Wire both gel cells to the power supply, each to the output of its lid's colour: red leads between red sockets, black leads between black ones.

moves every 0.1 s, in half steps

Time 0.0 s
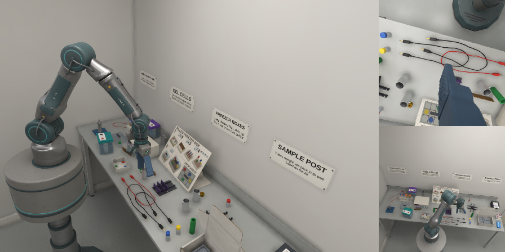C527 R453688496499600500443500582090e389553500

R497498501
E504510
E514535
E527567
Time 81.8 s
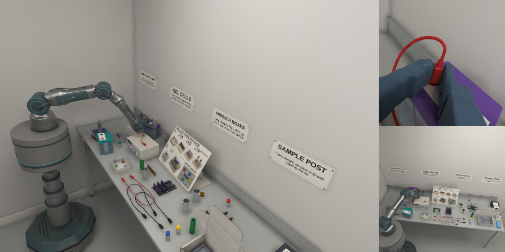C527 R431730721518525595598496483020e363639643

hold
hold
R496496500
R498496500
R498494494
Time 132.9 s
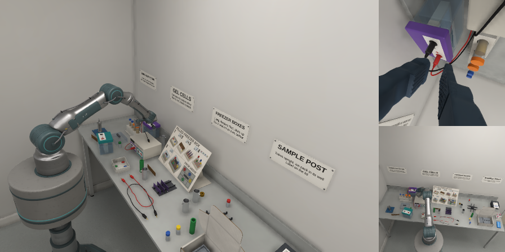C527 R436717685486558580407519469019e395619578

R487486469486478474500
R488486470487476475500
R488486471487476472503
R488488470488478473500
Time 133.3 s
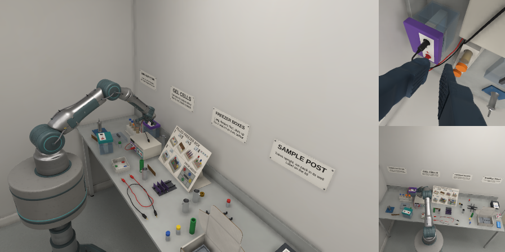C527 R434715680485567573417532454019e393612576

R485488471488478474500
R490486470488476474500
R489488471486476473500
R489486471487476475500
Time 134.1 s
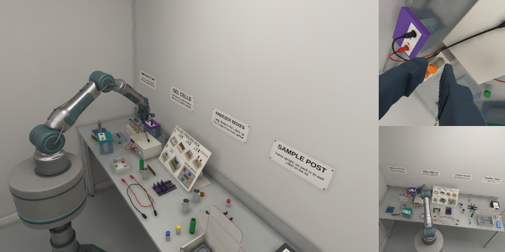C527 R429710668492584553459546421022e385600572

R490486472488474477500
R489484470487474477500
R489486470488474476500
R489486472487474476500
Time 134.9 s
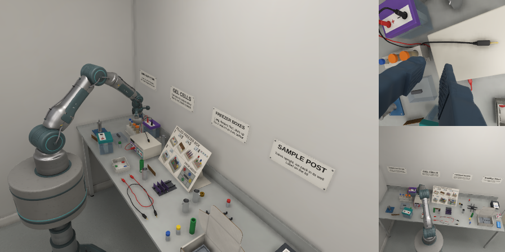C527 R425706658505593538506537407025e376590569

R488484467487472479500
R488482466487474478500
R488486467488474479500
R487496468490476483500
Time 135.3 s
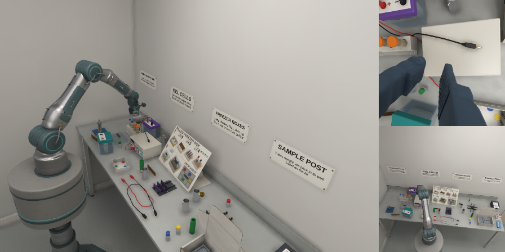C527 R423703652513594531530526408025e371585566

R490508472492480485500
R493522478493488489500
R495530485496494494500
R498528490
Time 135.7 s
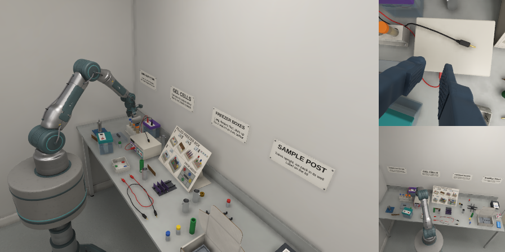C527 R421707647518595527544517412025e370584566

R499520493
R500508496500500500500
hold
hold
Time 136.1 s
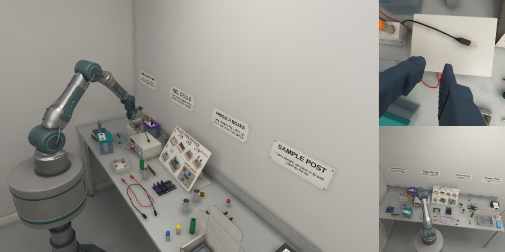C527 R421710646518595527544516412025e371586567

hold
R501498498499504502500
R503500497498508504500
R505502498497516507500
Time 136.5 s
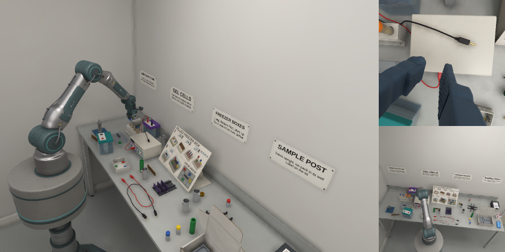C527 R421710646517595525540516410025e371586568

R508502497495522511500
R510504497493528512500
R511504497491532514500
R513504499492534514500
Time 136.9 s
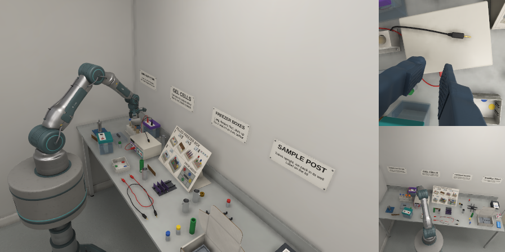C527 R424712646513598516518514403025e374590570

R512504500493534515500
R512506498492534513500
R512504497491536511500
R512504498490536510500
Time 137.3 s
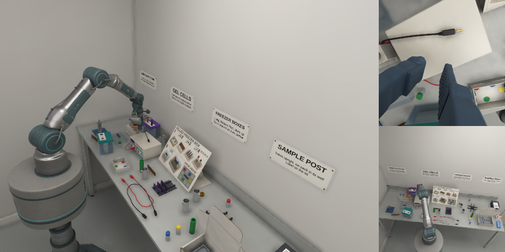C527 R427713647507600507491508401025e377596574

R514504499491534511500
R514506498491534509500
R514504497491536508500
R512504499489536507500
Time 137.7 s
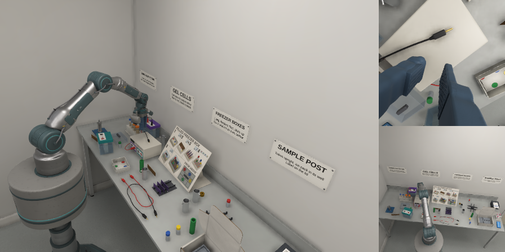C527 R430715647501600499464499407025e381603578

R513504500490536508500
R513506499490536506500
R513504498492536506500
R513504499491536505500
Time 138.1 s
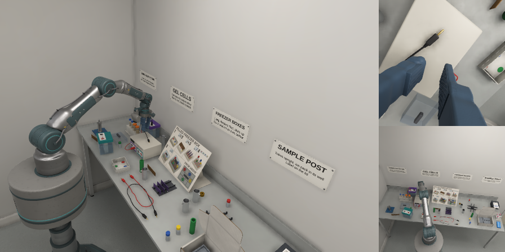C527 R433716648495600492441491420025e385611581

R516504499491536504500
R516506500490536503500
R516506499491536502500
R517506500492536500500
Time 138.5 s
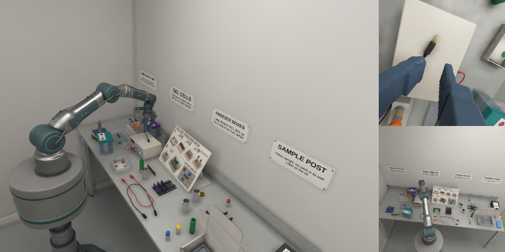C527 R436718648490599487424484437025e389620584

R518508500493536499500
R519514501494534498500
R518522502494530498500
R513528501496522498500
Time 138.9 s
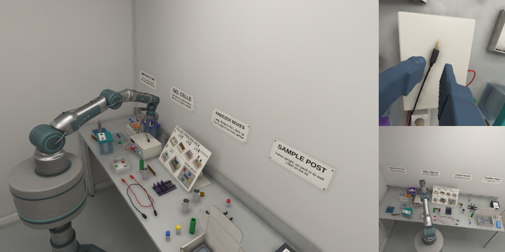C527 R440722649488598484409482461025e392631586

R510532498498516499500
R506526496
R502520496
R498508495501500498500
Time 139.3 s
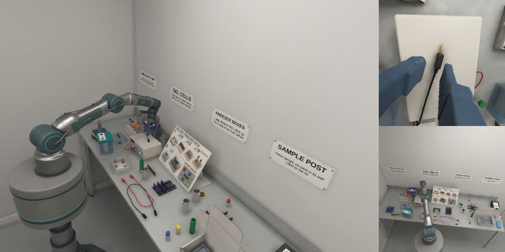C527 R442728649487598484408482466025e394637587

R497500497
hold
hold
hold
hold
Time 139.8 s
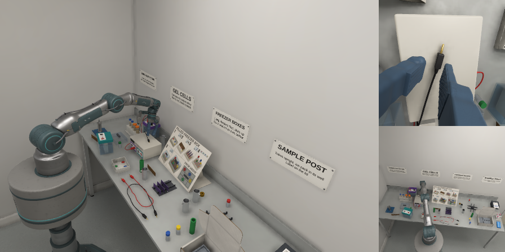C527 R442728650488598484407483466025e394637587

R496504494
R495512491
R493526491
R491534490
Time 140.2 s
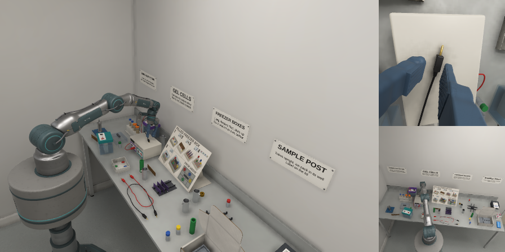C527 R441733649488598484407483466025e394637587

R491536490
R494530493502498501500
R496524494
R498520495500500500500
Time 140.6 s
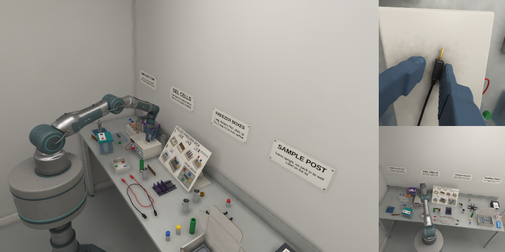C527 R440739648487598485408483465025e394639587

R499512497
R499508497
hold
hold
R499504497500500500490
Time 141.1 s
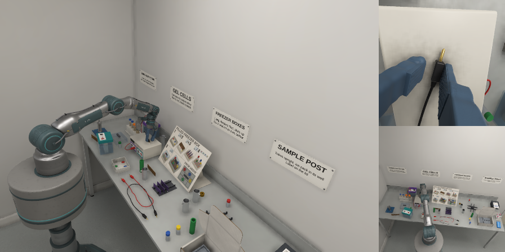C527 R440740648487598484408483466025e394641588

R499504497500500500490
R499504497500500500490
R499504497500500500478
hold
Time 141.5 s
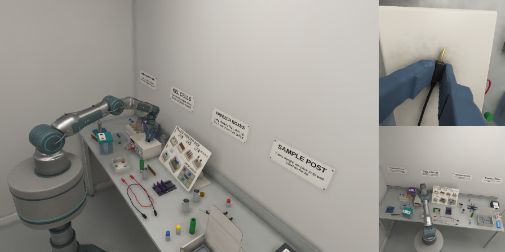C527 R440740648487598484408482466012e394642588

hold
R499502497
R499496497
R499482497
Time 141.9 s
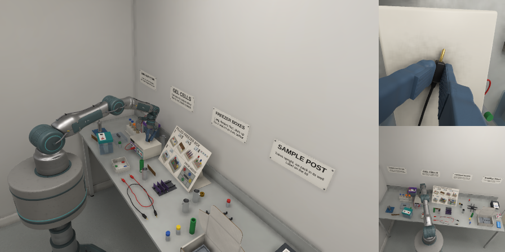C527 R440740648487598484408482466011e394641587

R498464495
R498446495
R498438495
R498450495
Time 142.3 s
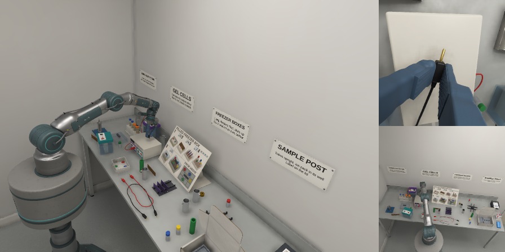C527 R440731648487598485408483466011e393635586

R498474495
hold
hold
hold
hold
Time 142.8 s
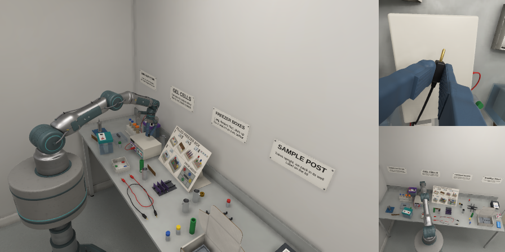C527 R440728648487598484408482466011e393633586

R497494497500496500500
R494492500503492499500
R490488504504488500500
R487484505505482498500
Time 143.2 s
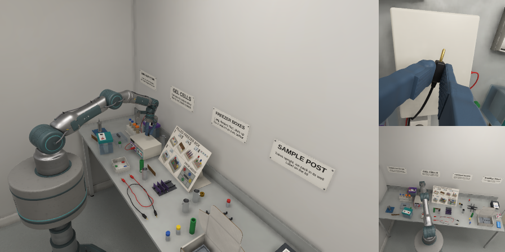C527 R438727649489598485410483459011e392631586

R484478510508476497500
R480474512508470497500
R476472514508466498500
R477474514509466497500
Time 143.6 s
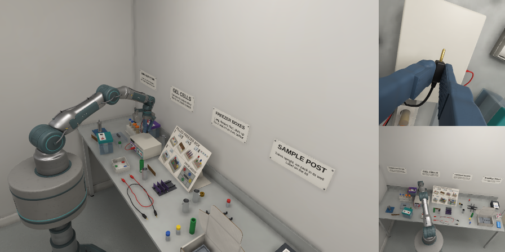C527 R434722653494599489422488439011e388624586

R476474512509466494500
R475478510510464495500
R475484506507464496500
R474492501504466496500
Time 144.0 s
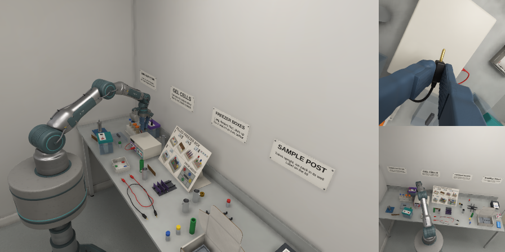C527 R429719655499600494441495420011e383616585

R473502498503466498500
R471512493503464498500
R471516489503464498500
R469520487501464497500
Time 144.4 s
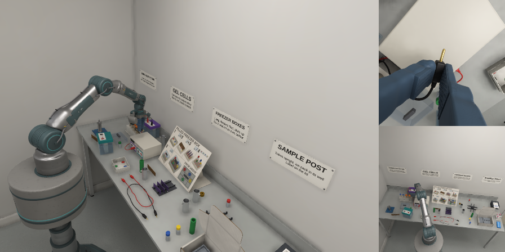C527 R423722654502600496464497407011e379611584

R469522487501464497500
R470522487501464497500
R472520487501464498500
R471522487502464498500
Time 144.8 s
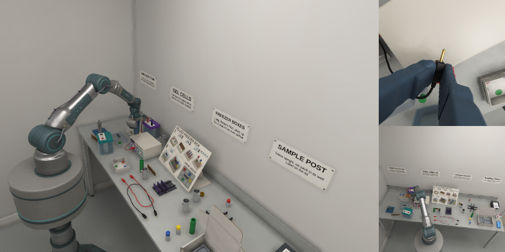C527 R417728652505600498491498400011e376608584

R468522488502464498500
R469522488502464498500
R470522488502464496500
R469522485502464496500
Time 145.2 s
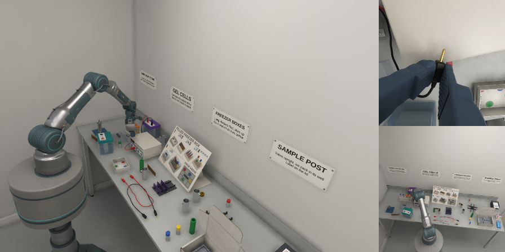C527 R410733650507600501518500402011e373606585

R466524487503464496500
R466524486503464497500
R465528485503464497500
R464532487503466497500
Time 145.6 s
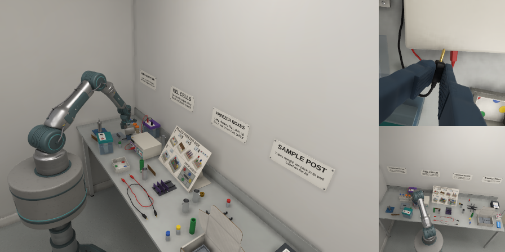C527 R403740648509599505544501410011e370604585

R468540488501472498500
R473546490500478500500
R483552493500486500500
R489552495500490500500
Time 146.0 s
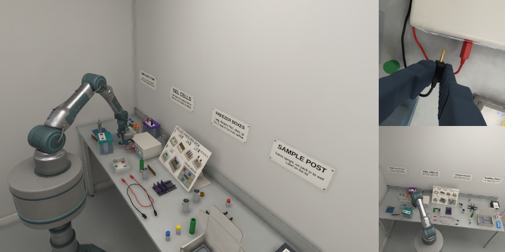C527 R398750646509599506556500417011e369609588

R497546498
R500538500
R501526498
R500514497501500498500
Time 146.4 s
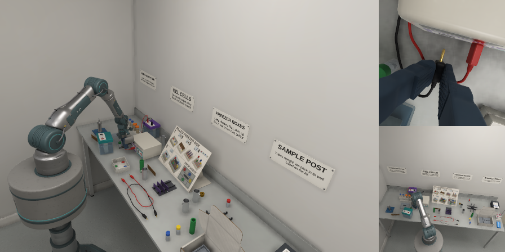C527 R398758647508599506558500418011e370615592

R500506497
R500500497
hold
hold
R504494501
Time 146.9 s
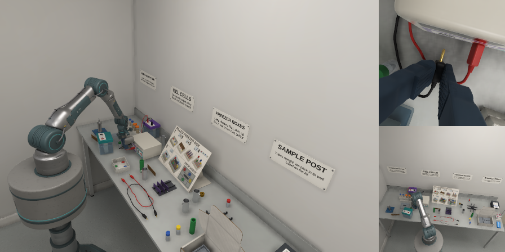C527 R398759647509599506558500418011e370616592

R510494507500498500500
R513494509
R515496511
R516496512
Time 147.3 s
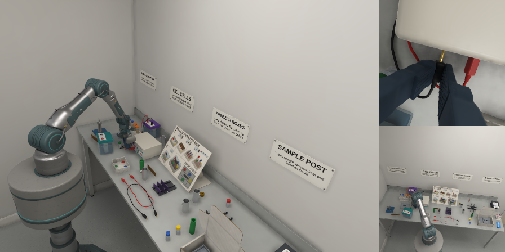C527 R401759649509599506558500419011e371617592

R516496512
R519498511
R522496514
R522496514
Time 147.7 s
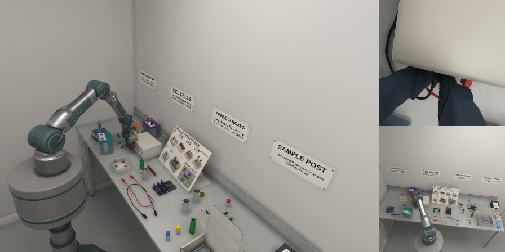C527 R404759652508600506559500419011e373620593

R519496511
R514496508
hold
hold
R506498502
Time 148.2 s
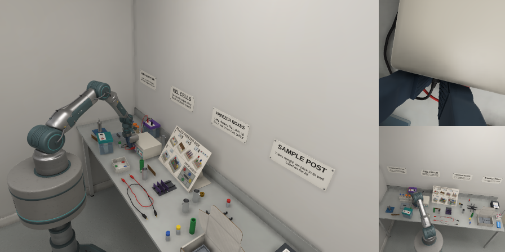C527 R405758652508600506559500419011e374621593

R503498500502502497510
R501498498502502497508
hold
hold
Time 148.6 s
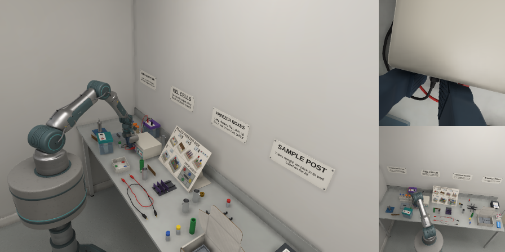C527 R405759652509599506559500419019e373620593

hold
hold
R501494498
R502490497
R502482497
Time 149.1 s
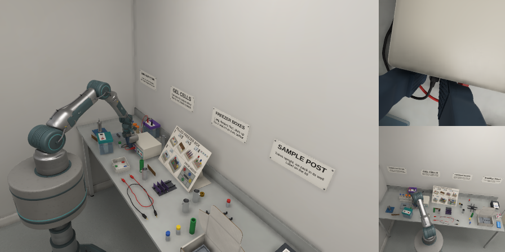C527 R406758652509599506559499419020e373620593

R500466497
R496452495
R495444494
R493444493
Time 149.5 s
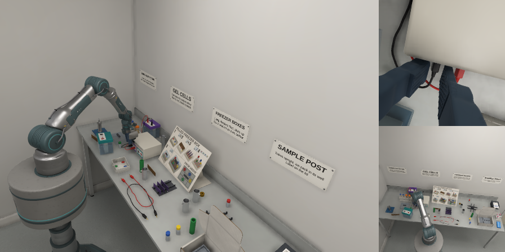C527 R405750652510599507558500419019e372613590

R494456495
R495468496
hold
hold
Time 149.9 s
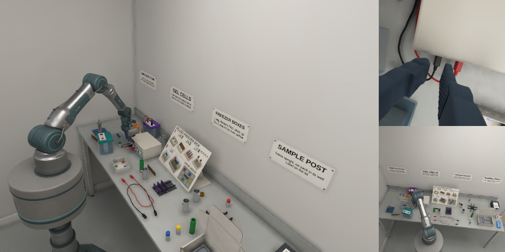C527 R404743651510599507558500419019e371609588

R501498496
hold
R501496496
R503496485499504502500
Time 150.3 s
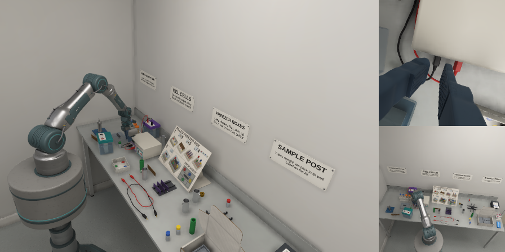C527 R405744651510599506558500419019e371609588

R508494471499508502500
R516492450496514502500
R521490430494520501500
R528488408492526502500
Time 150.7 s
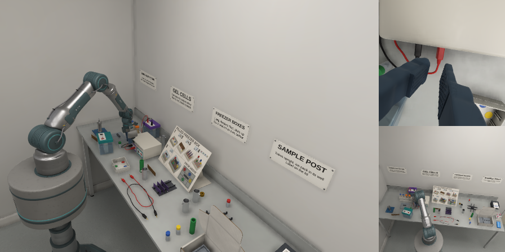C527 R408742639509600502548498412019e373605584

R531486395492532502500
R534486391490534502500
R533488390491534500500
R532488390492534499500
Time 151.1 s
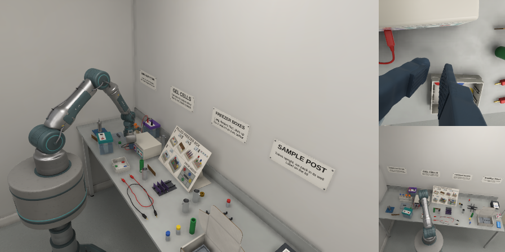C527 R415740616507600495524493403019e379598575

R532488391492534500500
R533486393492534500500
R532486390490536498500
R533486391490536497500
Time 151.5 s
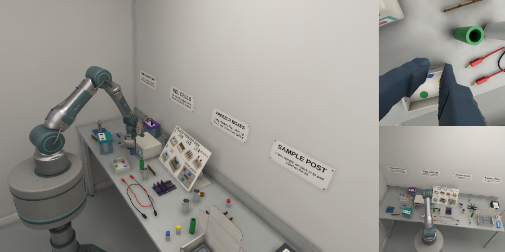C527 R422738593505599487499487401019e384592565

R531488391492536498500
R532488391492536498500
R533486392490536497500
R532486393489536496500
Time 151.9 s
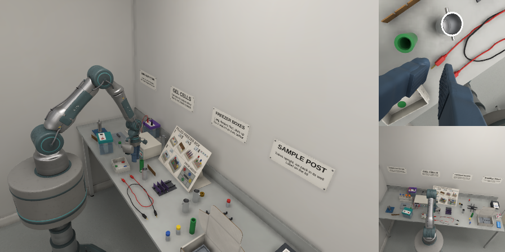C527 R428735573503598482475483405019e390589555

R529488392487536497500
R531486392487536498500
R532486393486536497500
R532486393485536496500
